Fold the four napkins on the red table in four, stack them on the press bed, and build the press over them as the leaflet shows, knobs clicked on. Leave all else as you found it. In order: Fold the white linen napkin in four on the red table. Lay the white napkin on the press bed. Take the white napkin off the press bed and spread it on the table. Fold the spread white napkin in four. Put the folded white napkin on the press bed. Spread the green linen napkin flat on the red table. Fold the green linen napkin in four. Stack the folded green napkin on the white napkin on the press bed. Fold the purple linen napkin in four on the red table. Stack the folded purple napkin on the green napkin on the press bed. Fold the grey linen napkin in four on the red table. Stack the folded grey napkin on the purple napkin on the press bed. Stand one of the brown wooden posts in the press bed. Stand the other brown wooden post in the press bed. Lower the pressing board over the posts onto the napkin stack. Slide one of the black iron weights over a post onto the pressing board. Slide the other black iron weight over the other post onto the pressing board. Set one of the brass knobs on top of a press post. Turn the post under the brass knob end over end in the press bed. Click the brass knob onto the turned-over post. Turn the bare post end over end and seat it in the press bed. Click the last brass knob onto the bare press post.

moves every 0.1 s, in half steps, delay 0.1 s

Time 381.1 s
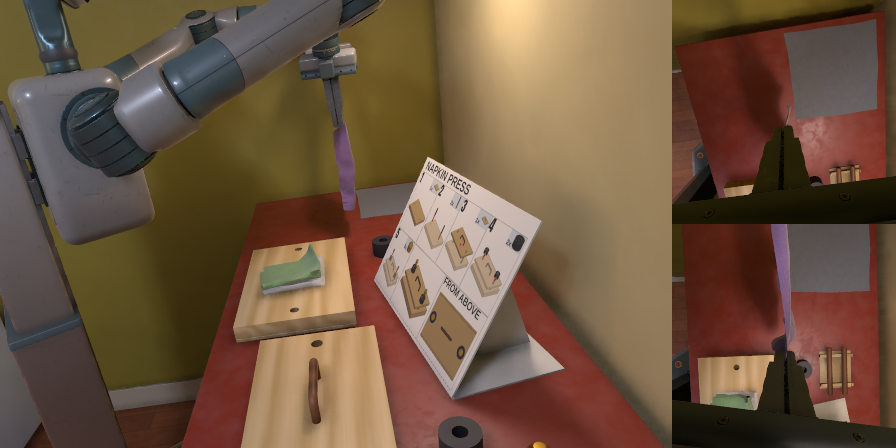C521 R496565575503598520599500486002e507493477 L494565637500600500600500504002e408500634

R501500496 L500502500
hold
hold
L497498499
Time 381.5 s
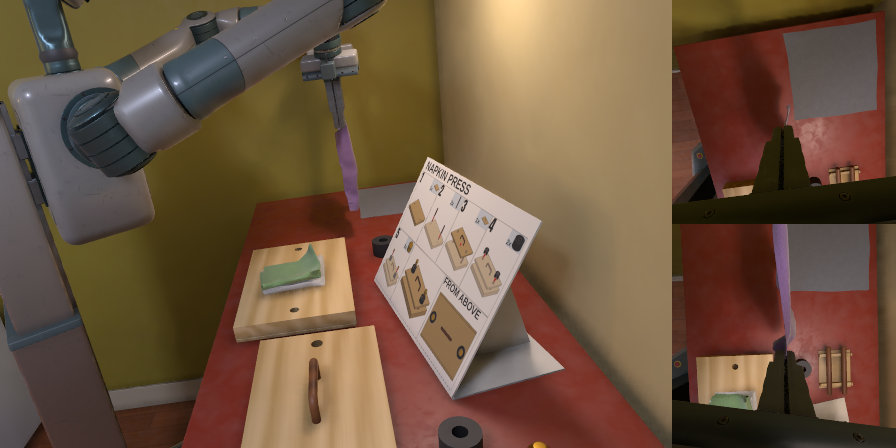C521 R496565574503598520599500486002e507493477 L494565637500600500600500504002e408500634

hold
hold
hold
hold
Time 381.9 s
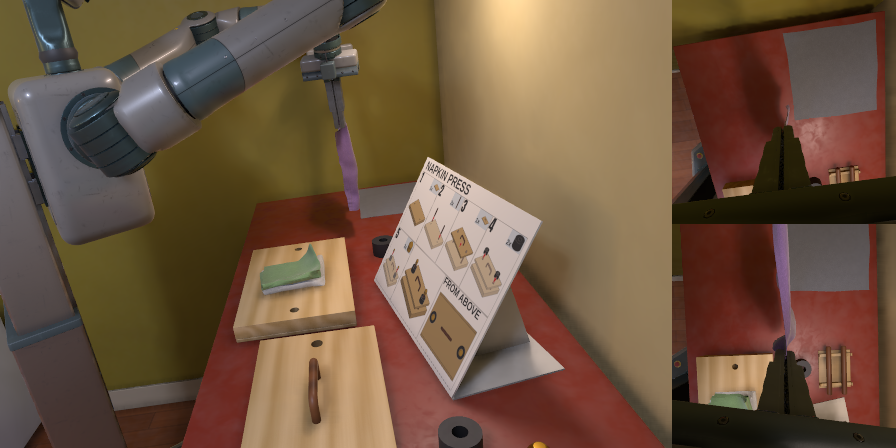C521 R496565574503598520599500486002e507493477 L494565637500600500600500504002e408500634

hold
hold
R504510499 L504510499
R511524501498500501500 L511526501
R516540503 L515544499e526528489
